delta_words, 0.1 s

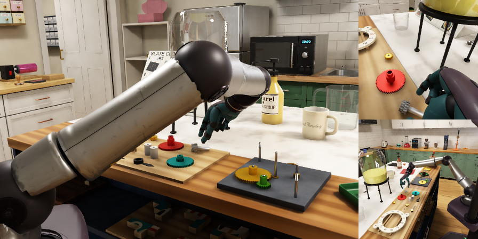R 59 301 976, -51 86 -5, -9 0 100, 27, tips 15 17 124, 15 76 125, 6 44 74, -10 40 65, -21 39 59. Base. Camera 359, -1 25 97, 100 3 0

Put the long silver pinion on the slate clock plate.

R right 2 down 5 tipnear 1 tipleft 7 close 1t500501500i500499500m500500500r500500500l500500500 B500500500
